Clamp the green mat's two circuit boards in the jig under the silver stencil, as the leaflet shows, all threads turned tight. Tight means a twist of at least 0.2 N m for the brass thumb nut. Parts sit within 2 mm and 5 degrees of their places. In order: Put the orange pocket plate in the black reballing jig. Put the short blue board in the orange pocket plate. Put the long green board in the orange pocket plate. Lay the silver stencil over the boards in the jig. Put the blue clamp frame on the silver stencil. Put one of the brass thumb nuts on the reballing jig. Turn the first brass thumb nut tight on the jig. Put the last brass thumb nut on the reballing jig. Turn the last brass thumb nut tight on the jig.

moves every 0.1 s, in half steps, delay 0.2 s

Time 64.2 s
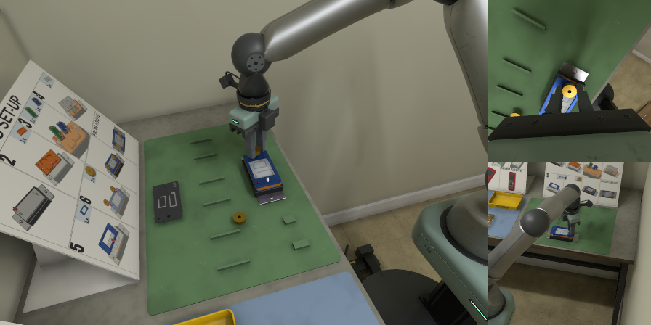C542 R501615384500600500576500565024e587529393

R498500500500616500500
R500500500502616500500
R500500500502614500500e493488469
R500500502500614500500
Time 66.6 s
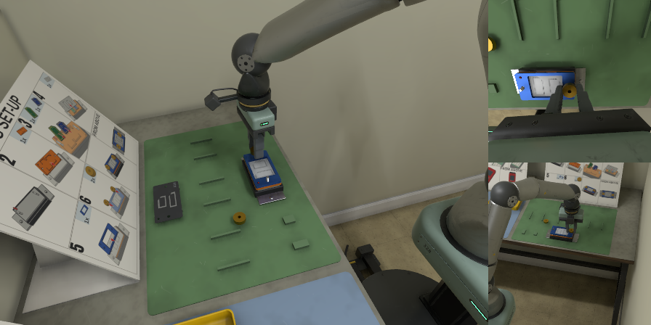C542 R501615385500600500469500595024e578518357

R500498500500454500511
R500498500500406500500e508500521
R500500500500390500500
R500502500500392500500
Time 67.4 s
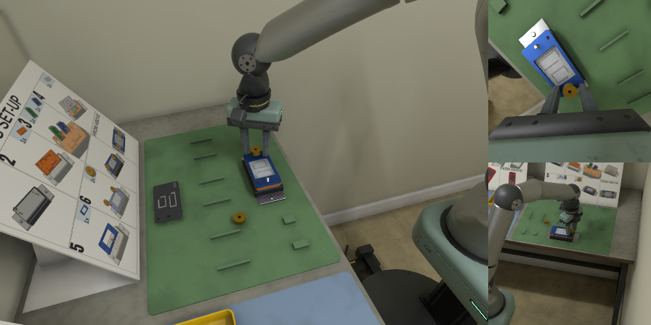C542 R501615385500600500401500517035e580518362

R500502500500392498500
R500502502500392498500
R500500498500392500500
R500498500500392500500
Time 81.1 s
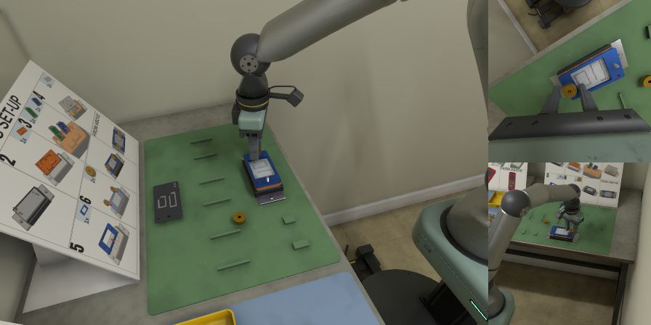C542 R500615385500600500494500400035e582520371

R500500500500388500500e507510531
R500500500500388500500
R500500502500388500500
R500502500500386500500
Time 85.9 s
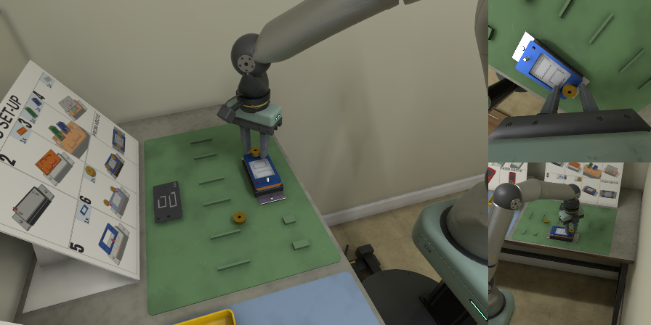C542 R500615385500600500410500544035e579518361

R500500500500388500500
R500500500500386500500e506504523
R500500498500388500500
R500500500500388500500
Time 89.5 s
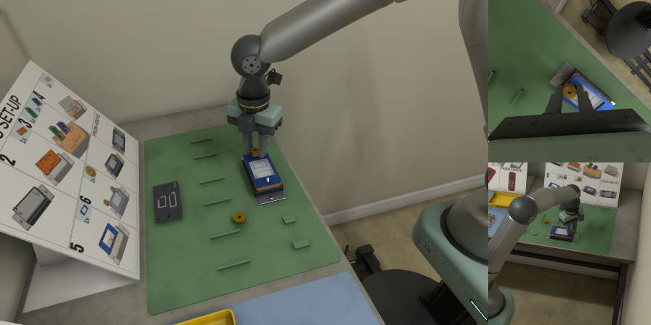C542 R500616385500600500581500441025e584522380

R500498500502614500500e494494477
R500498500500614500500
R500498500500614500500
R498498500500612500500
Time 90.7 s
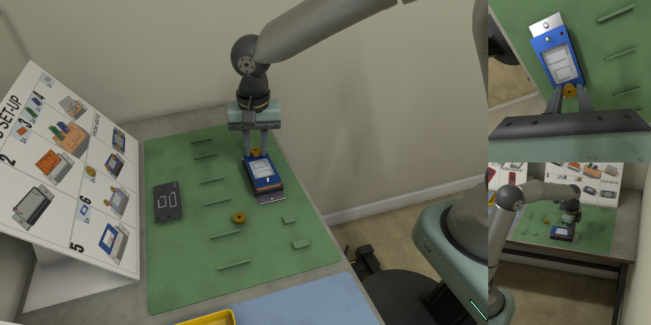C542 R500616385500600500401500513025e579518363

R500500500500614500500e496498487
R500500500500606500500
R500500500500568500500
hold
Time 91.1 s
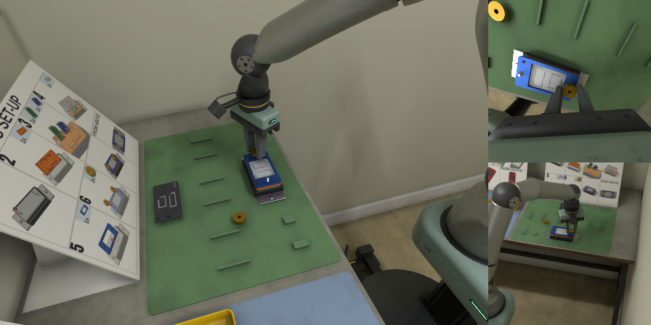C542 R500615385500600499446501584026e578518359

hold
hold
R500500500500522500500
R500500500500544500500
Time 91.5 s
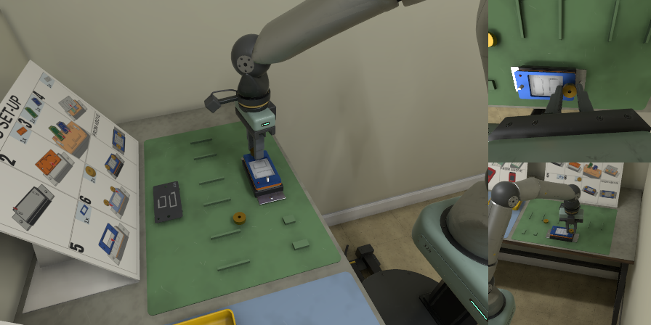C542 R500615385500600500463500593024e578518358

R500500500500552500500
R500500500500550500500
R500500500500530500500
hold
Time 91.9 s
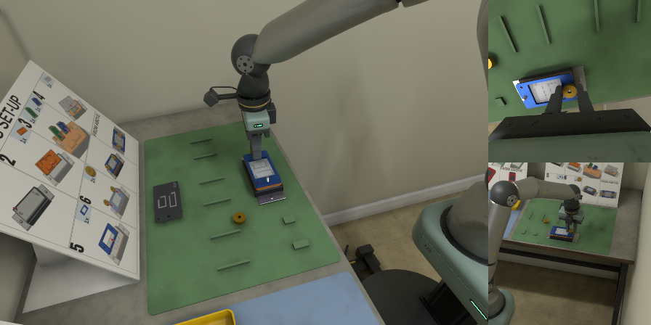C542 R500615385500600500492500600025e577518356

R500500500500502500500
hold
R500500500500500500512
hold
hold
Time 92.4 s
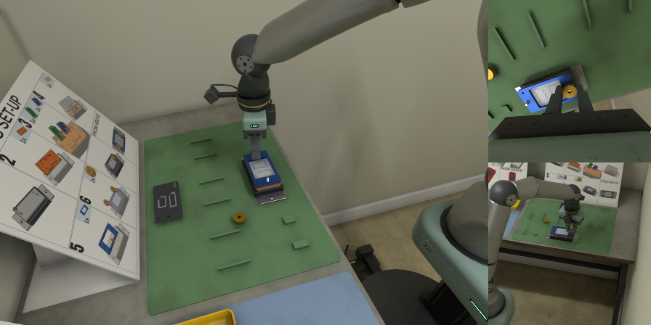C542 R500615385500600500501500600025e577518356

hold
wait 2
R500492500
R500482498500498500500
R497470484500484500500
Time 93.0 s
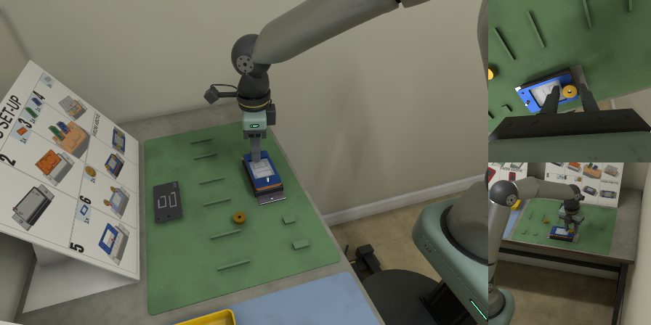C542 R500615385500600500501500600037e577518356

R492460467500464500500
R486462443500438500500
R481474424500418500500
R479486414500408500500e501500492
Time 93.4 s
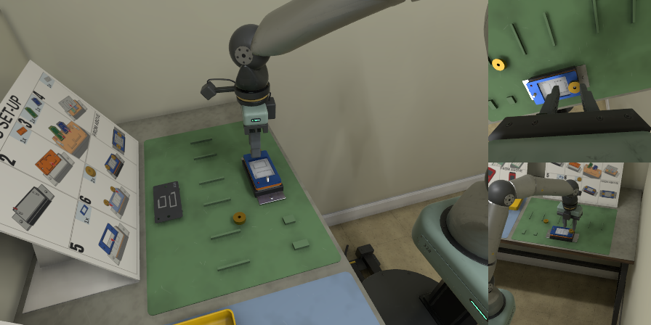C542 R500609381500600500487500599037e579516354

R479494412500404500500e495502495
R479504414500404500500e489504494
R479514414500408500500
R481528426500418500500
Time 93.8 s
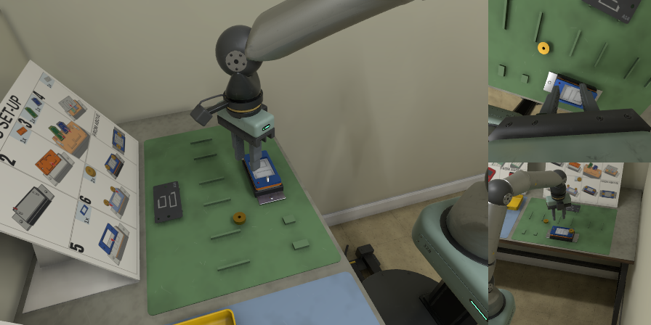C542 R495605363500600500427500568037e580516352

R486540440500432500500
R491536459500456500500
R494526477500476500500
R496512490498490500500
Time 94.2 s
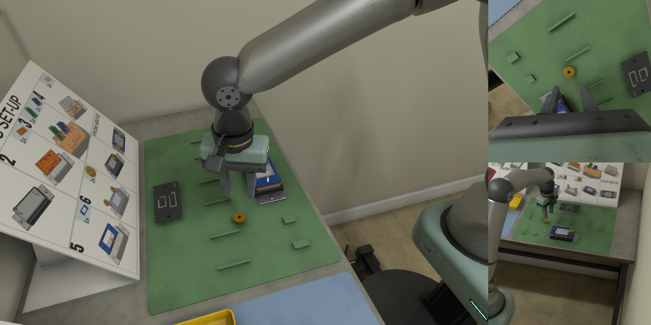C542 R491611346500600500401500512037e575518350

R500504498
hold
hold
R500508500
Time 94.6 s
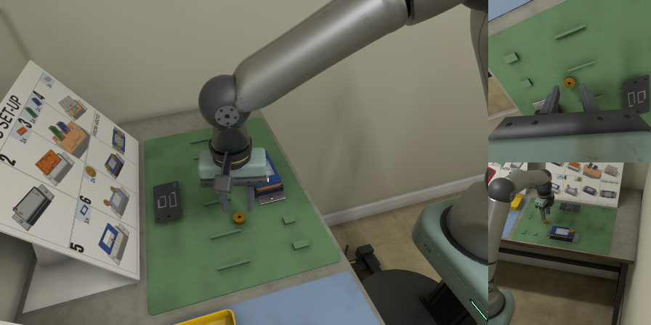C542 R490614343500600500400500500037e573519350

R500520500
R500534500
R500538500
R500532500
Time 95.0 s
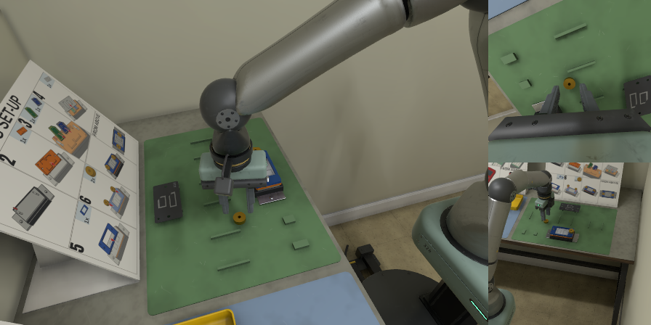C542 R490617343500600499400500501037e572520350

R500524502
R500514502
R500506500
hold
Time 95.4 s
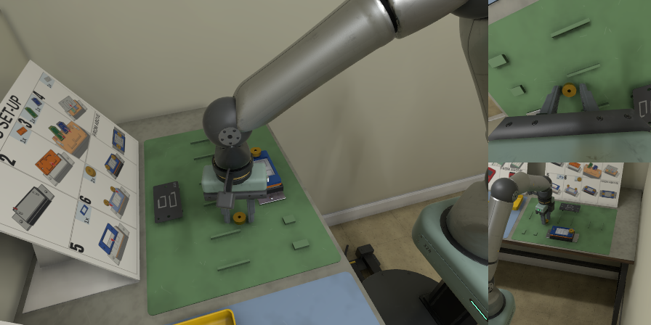C542 R490624343500600499400500501037e569521351

hold
R500500500500500500480
hold
hold
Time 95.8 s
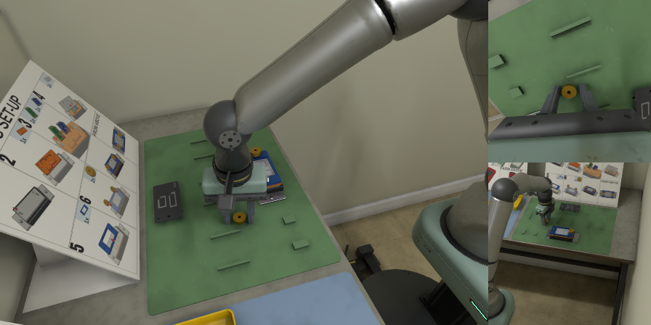C542 R490625343500600500400500501037e569522351

hold
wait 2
R500494500
R500488500
R502474500500496500500
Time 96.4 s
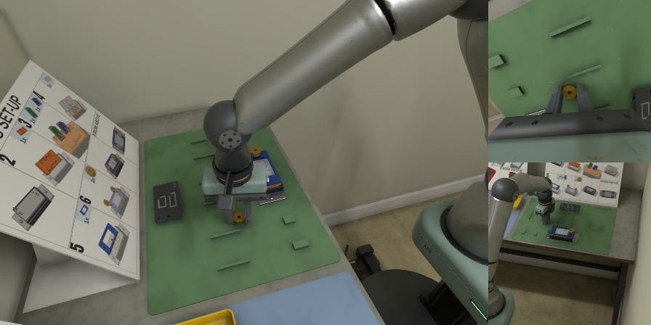C542 R490625343500600500400500501024e569522351

R502458502500488500500
R503450506500464500500
R506452511500436500500e523490518
R510458512502418500500e522492523
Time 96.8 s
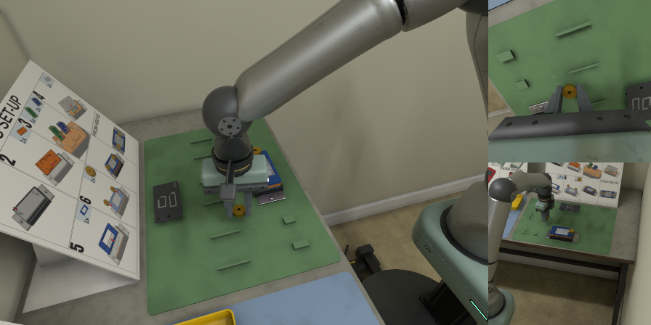C542 R491617343500600500400500492024e571520350

R513466514500410500500
R510478512500406500500
R511490514500404498500
R511494514500404498500
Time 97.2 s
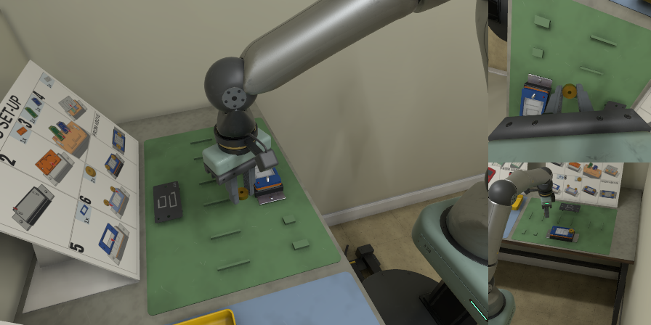C542 R493609346500600500425500434024e577518354

R511496514500404500500
R513496514500404500500
R513498514500406500500e512500522
R511498514500404500500e510500525
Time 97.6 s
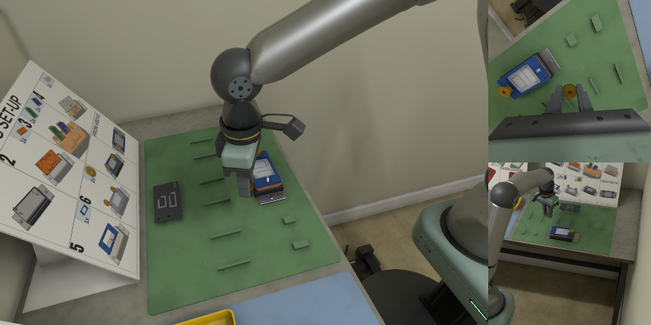C542 R495608349500600500490500401024e579517358

R511498514500404500500e510500523
R511500514500404500500e510500523
R511500514500406500500e510502523
R510500512500406500500e510502525
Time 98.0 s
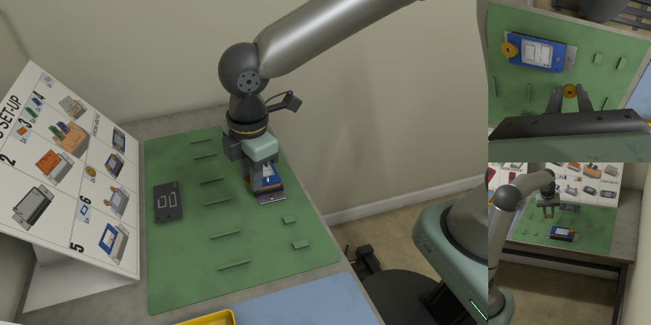C542 R498607353500600500560500420024e582517363

R512502512500404500500e511504527
R511502514500404500500
R511502514500404500500
R511504514500404500500
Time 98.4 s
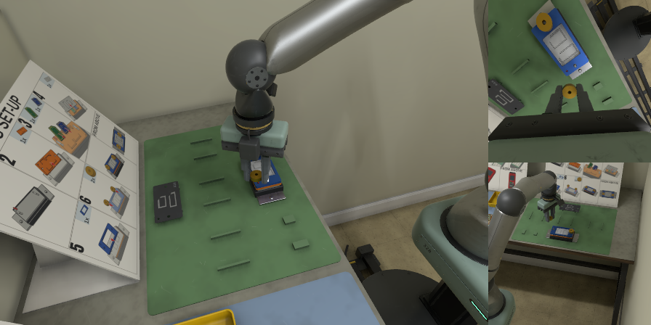C542 R500607356500600500598500481024e584518369

R511504514500404500500
R513504514500404500500e509512541
R512506512500406500500e510516545
R511506514500406500500
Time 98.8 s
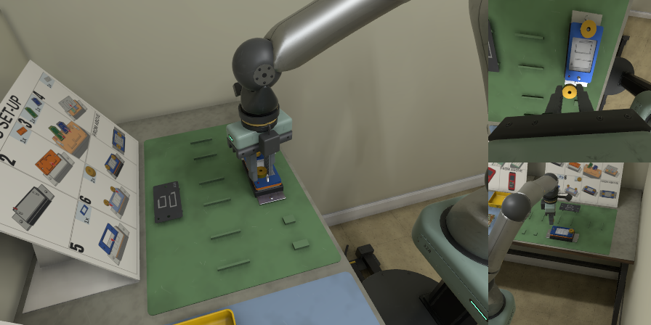C542 R503608359500600500585500553024e586519375

R510508512500406500500
R510510512500418500500
R508514509500434500500
R505514505500460500500
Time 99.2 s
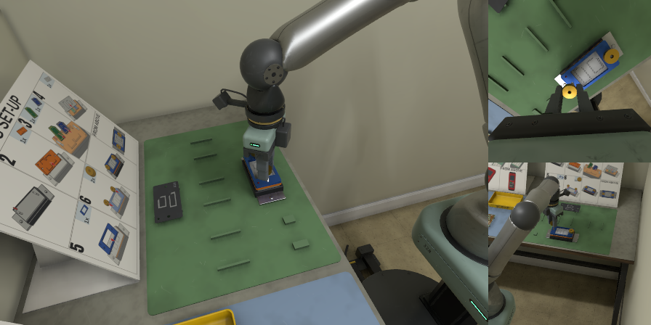C542 R505610362500600500529500596024e588523385

R502512502500484500500
R500506500
hold
hold
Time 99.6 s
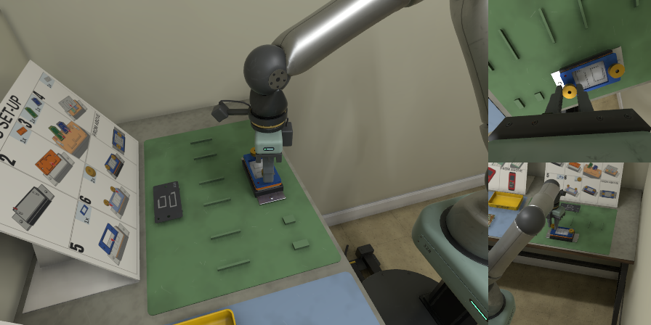C542 R506612363500600500503500600024e588526390

hold
R500502500
R500504500
R500504500500498500500
R500504500
R500506500
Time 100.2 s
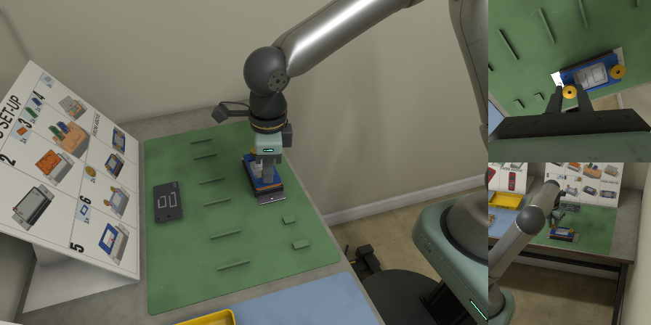C542 R506613363500600500503500600024e588526390

R500508500
R500508500
R500506500
R500504500
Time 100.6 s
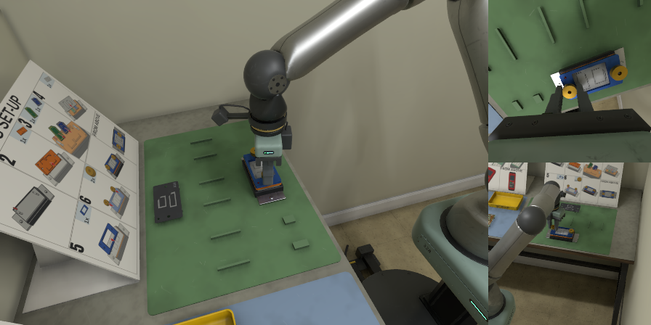C542 R506615363500600500503500600024e587527390

R500502500
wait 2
R500502500500550500490
R500502500500600500500
R500502500500616500500e500474453
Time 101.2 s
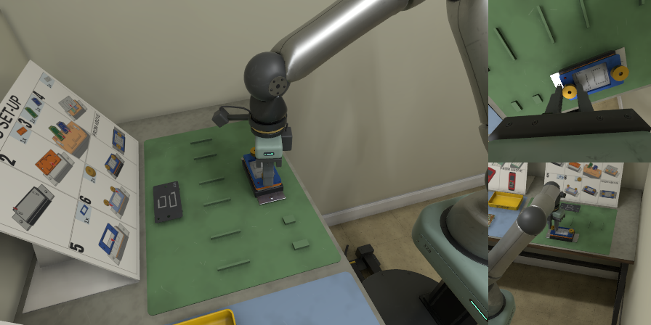C542 R506615363500600500508500600024e587527391

R500502500500616500500
R500502500500614500500
R500502500500614500500
R500502502500616500500
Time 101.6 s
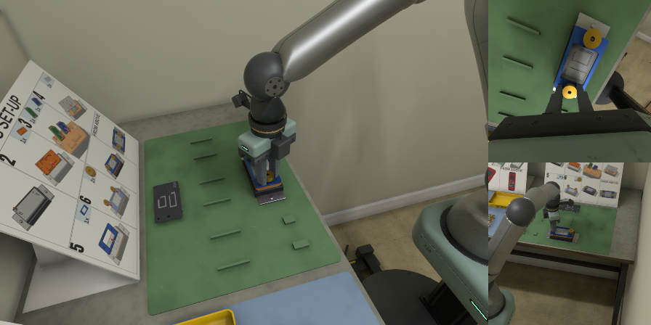C542 R506615363500600500583500556024e588521380

R500502502500616500500
R500502502500614500500e497492472
R500502502500616500500
R502502502500616500500
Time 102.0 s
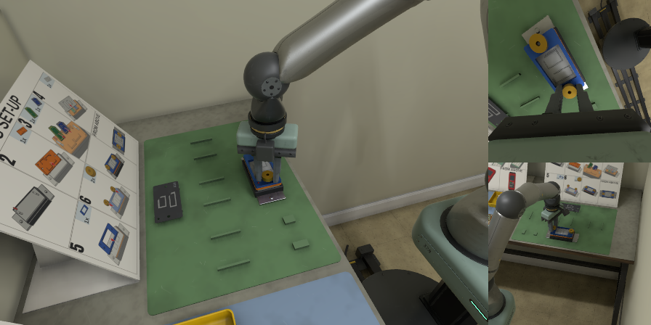C542 R506615363500600500596500471024e587517371

R502502502500616500500
R502502502500616498500
R502502500500614498500
R502502500500614498500e497498484
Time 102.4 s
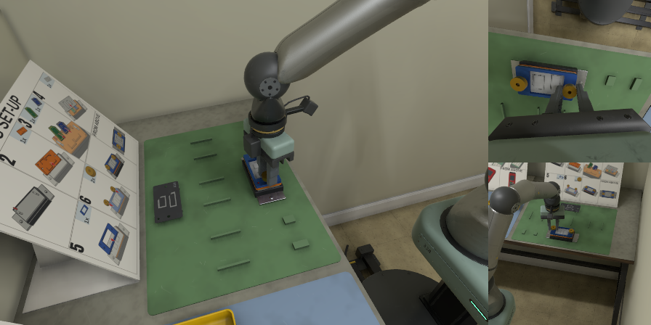C542 R506615363499600500537500407024e587515364

R502502500500616500500
R502502500500616500500
R502502500500614498500
R502502500500614498500
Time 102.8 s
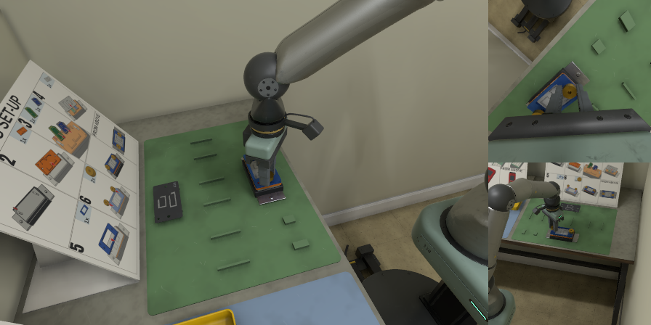C542 R506615363499600500450500413024e586515360

R502502500500616500500
R502502500500616500500e499498492
R502502500500614500500
R502502500500616500500
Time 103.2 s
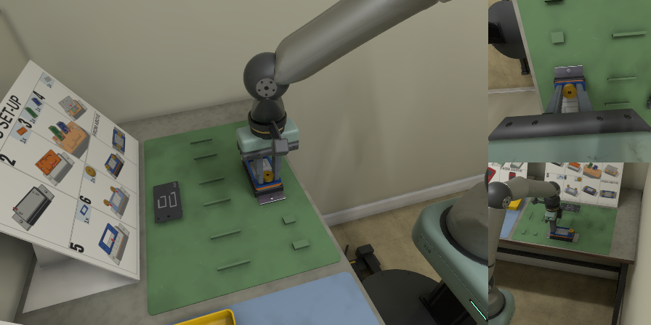C542 R506615363500600500401500484024e586514355

R500502500500616500500
R500502500500616500500
R500502500500608500500
R500500500500566500500
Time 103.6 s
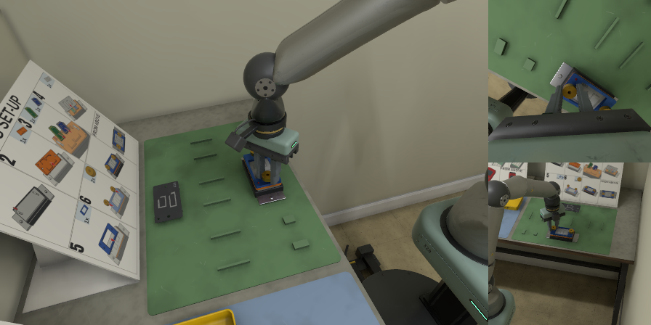C542 R506615363500600500426500567024e585514353

R500500500500522500500
hold
hold
R500502500500452500511
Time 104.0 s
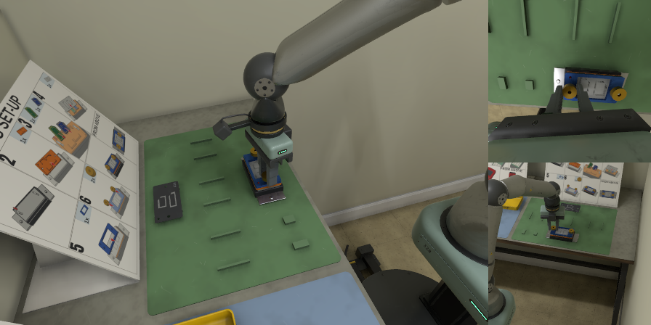C542 R506615363500600500459500591024e585514351

R500502500500404500500
R500500500500390500500e503502520
R500500500500388500500
R500500502500388500500
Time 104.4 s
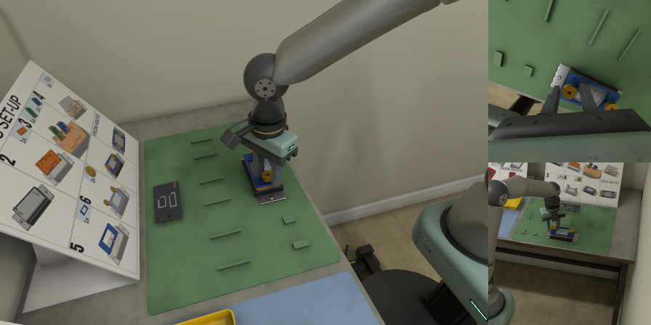C542 R506616363500600500422500563035e585514352

R500500498500390500500
R500500500500390498500
R500500500500390498500
R500500500500388500500e503502520
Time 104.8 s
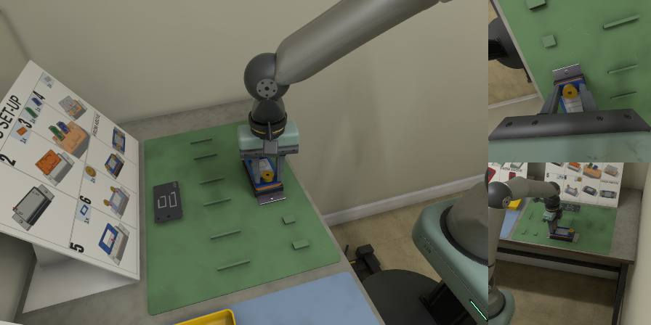C542 R506615363500600500402500482035e586514355

R500500500500388500500
R500500500500390500500
R500500500500390500500
R500500500500390500500
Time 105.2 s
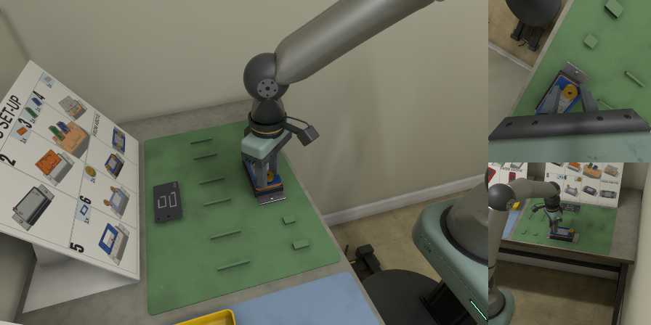C542 R506616363500600500450500413035e586515359

R500500500500390500500e502504524
R500500500500390500500
R500500502500388500500
R500500498500388500500
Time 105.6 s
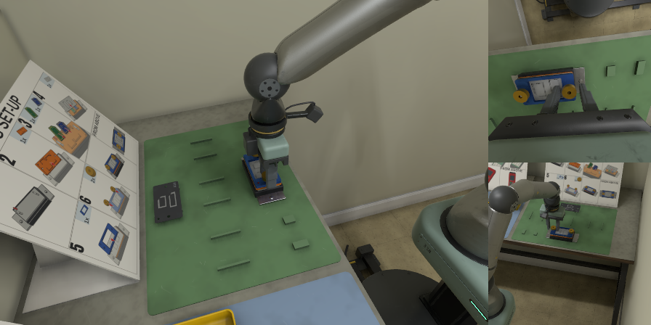C542 R506615363500600500532500405035e587515363

R500500500500390500500e501508530
R500502500500390500500
R500500500500390500500
R500500500500390500500
